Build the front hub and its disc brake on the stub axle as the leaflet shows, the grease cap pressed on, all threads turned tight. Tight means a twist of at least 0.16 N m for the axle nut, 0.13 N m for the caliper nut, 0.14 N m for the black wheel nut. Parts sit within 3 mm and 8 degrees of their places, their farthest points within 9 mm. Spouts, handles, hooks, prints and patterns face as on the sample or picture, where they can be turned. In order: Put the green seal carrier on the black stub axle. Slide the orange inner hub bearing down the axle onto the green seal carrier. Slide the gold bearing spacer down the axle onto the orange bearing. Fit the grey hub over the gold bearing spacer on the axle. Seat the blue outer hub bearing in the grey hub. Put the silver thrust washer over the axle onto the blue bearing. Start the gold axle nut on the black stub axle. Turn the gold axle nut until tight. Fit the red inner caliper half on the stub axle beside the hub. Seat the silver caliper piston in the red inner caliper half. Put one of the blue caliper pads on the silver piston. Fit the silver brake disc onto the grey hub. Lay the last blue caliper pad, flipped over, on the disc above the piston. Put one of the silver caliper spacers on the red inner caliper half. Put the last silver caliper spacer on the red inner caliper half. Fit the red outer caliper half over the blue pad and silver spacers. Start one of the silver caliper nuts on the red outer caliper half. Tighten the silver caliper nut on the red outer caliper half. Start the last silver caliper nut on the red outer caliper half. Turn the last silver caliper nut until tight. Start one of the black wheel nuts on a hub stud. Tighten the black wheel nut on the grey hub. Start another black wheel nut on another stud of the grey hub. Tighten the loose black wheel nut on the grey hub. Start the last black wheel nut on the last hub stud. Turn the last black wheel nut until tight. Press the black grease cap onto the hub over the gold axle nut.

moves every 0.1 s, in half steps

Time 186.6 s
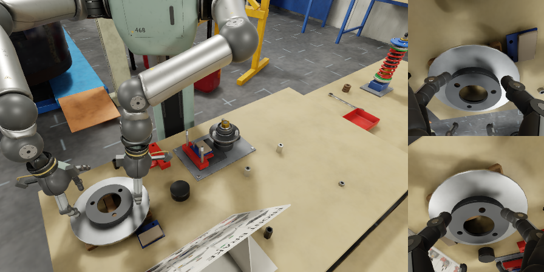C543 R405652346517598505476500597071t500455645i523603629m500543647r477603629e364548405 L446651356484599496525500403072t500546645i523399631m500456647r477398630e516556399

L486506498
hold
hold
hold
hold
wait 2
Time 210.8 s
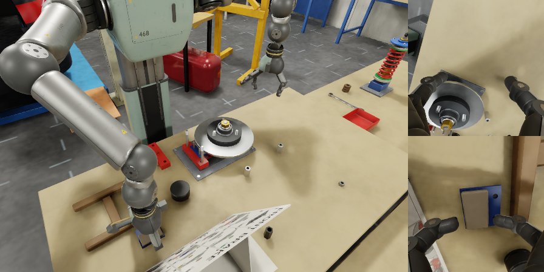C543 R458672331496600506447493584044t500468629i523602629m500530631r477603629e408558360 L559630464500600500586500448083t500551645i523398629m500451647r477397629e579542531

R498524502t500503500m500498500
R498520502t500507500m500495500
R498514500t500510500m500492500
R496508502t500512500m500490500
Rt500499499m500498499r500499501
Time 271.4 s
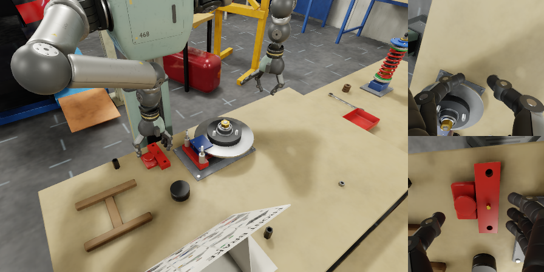C543 R448664409494600496582507556090t500445645i523552647m500553647r477553647e413558361 L559630463500600500585500448031t500525645i523398629m500477647r477397629e578538530

R494540502
R496532502
R496526502
R498520502t500502500i500499500m500499500r500498500
R498510500t500506500i500495500m500495500r500495500
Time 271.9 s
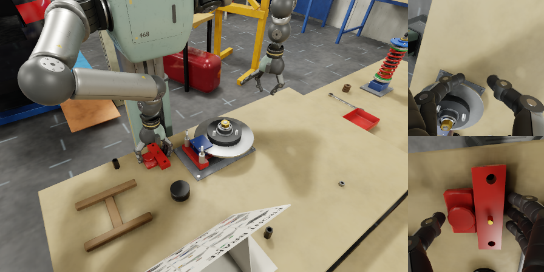C543 R448672409494600496583507556089t500446645i523552647m500552647r477552647e413565361 L559630463500600500585500448031t500525645i523398629m500477647r477397629e578538530

hold
Ri500495500m500495500r500495500
Rt500498500i500495500m500495500r500495500
Rt500497500i500495500m500495500r500495500
Ri500495500m500495500r500495500
Ri500501500m500495500r500500501
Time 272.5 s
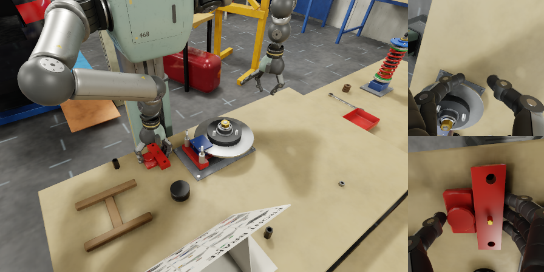C543 R448672409494600496583507556080t500447645i523544647m500545647r477544647e412565361 L559630463500600500585500448031t500525645i523398629m500477647r477397629e578538530

Rm500495500r500501500
Rt500509500i500497500m500497500r500497500
Rt500523498i500489499m500491499r500489499
Rt500534495i500483498m500484498r500483498
Rt500536494i500482498m500481498r500481498
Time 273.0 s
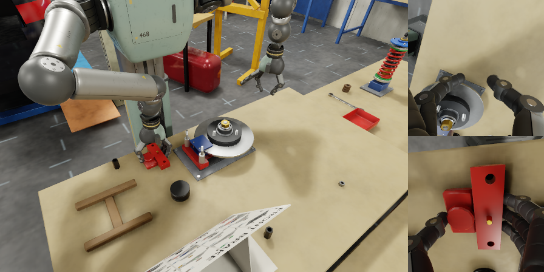C543 R448672409494600496583507556072t500453645i523543646m500543647r477543647e413565361 L559630463500600500585500448031t500525645i523398629m500477647r477397629e578538530

Rt500534494i500480498m500478497r500479497
R498498500t500534494
R498496500t500534493i500480497r500479497
R498492502
R498484502
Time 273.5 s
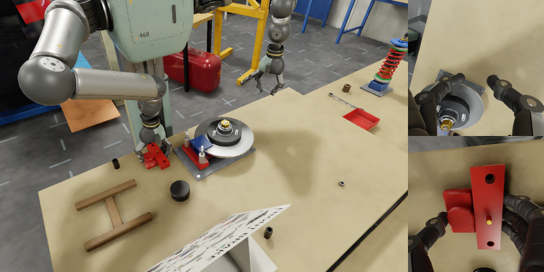C543 R448671409494600496583507556072t500453645i523542647m500542647r477542647e413565361 L559630463500600500585500448031t500525645i523398629m500477647r477397629e578538530

R498476500
R498460500e498466498
R500442502500498500500e502450496
R504420502500492500500e506438500
R506408502500484500500e506408504
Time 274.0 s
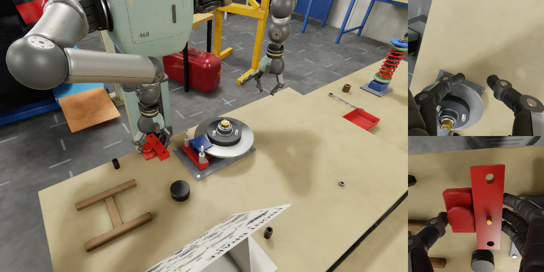C543 R449656410494600496580507559072t500453645i523542647m500542647r477542647e413555361 L559630463500600500585500448031t500525645i523398629m500477647r477397629e578538530

R512402500500470500500e510394512
R518408502500456500500e504410514
R526424503500442500500e512418520
R530444503500432500500e521428526
R534466501500428500500e523452521
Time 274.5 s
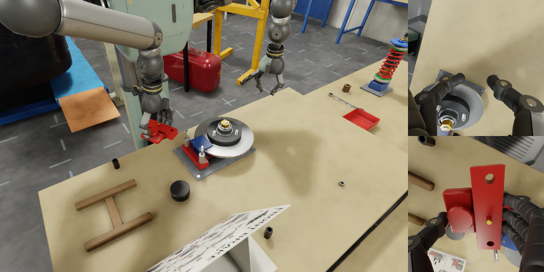C543 R455637410497600494541507591072t500453645i523542647m500542647r477542647e416531365 L559630463500600500585500448031t500525645i523398629m500477647r477397629e578538530

R536482503500426500500e520474514
R536492503500424500500e522494509
R534496503500422500500e520500508
R534498503500424500500e516500504
R534498503500424498500e512502504
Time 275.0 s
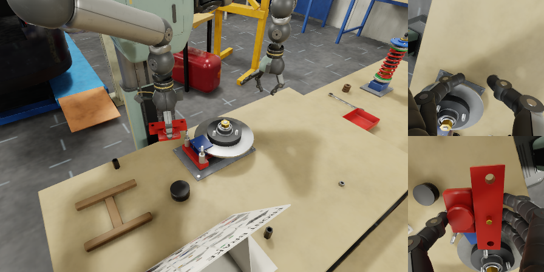C543 R466636410502600493471507596072t500453645i523542647m500542647r477542647e422528368 L559630463500600500585500448031t500525645i523398629m500477647r477397629e578538530

R534496503500424498500e508508500
R534496503500424500500e508508500
R534498501500424500500e510502504
R534498503500424500500e510496504
R534496503500424500500e512496506
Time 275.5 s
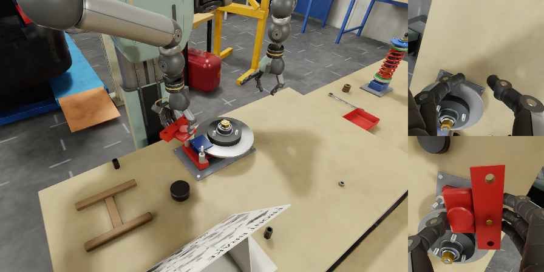C543 R476636411506600496416507553072t500453645i523542647m500542647r477542647e426529369 L559630463500600500585500448031t500525645i523398629m500477647r477397629e578538530

R534496503500424500500e514500506
R532496501500424498500e512496508
R534498503502422498500e514492510
R534498503502424500500
R534496503500424500500
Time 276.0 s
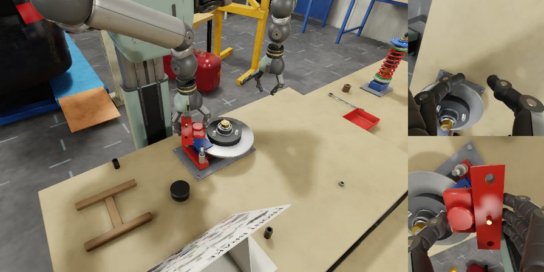C543 R486636412507600502402507484072t500453645i523542647m500542647r477542647e430527371 L559630463500600500585500448031t500525645i523398629m500477647r477397629e578538530

R534500501500424498500
R530506501500430498500
R518512502500454500500
R508512502500478500500
hold
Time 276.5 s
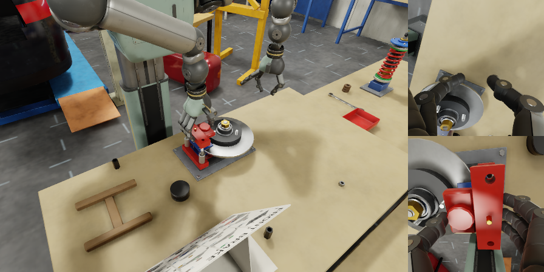C543 R493640412506600505418508444072t500453645i523542647m500542647r477542647e435528373 L560630463500600500585500448031t500525645i523398629m500477647r477397629e578538530

hold
R496496500500500498500
hold
hold
R496498502500500498500
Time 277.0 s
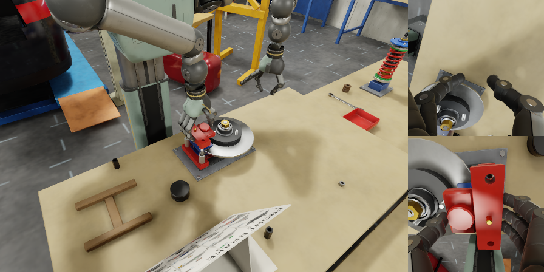C543 R492640412507600505418508444072t500453645i523542647m500542647r477542647e435529373 L559630463500600500585500448031t500525645i523398629m500477647r477397629e578538530

R494502504498500496500
R492506502
R494510502
R496510502
R498510502500498500500
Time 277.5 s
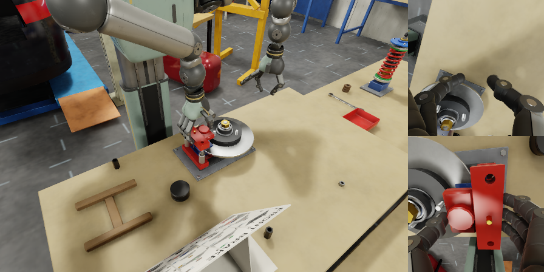C543 R492643412508600504418509443072t500453645i523542647m500542647r477542647e435531372 L559630463500600500585500448031t500525645i523398629m500477647r477397629e578538530

R498504500
hold
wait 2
R498506500
R498516500e508508502
R498524502e512516502
